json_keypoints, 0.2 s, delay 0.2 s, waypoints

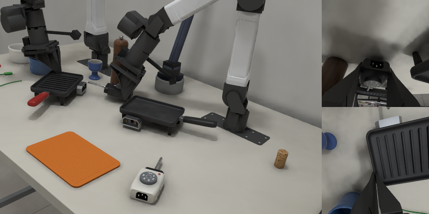R 284 -240 50, -11 17 -98, 84 55 0, 4. L 189 -14 29, 27 -40 -87, 83 55 0, 54. Camera 912 666 458, -72 -55 -42, -64 76 12
{"right": {"points": [296.7, -260.9, 167.6, 273.9, -246.9, 50.0, 293.7, -233.9, 50.1]}, "left": {"points": [156.5, 33.9, 134.3, 220.0, 6.1, 29.5, 158.0, -34.9, 29.2]}}

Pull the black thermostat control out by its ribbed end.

{"right": {"points": [295.9, -260.7, 167.7, 260.5, -253.7, 50.6, 302.0, -226.4, 50.2]}, "left": {"points": [196.7, 34.3, 154.5, 247.5, -3.2, 47.5, 186.0, -21.7, 44.1]}}
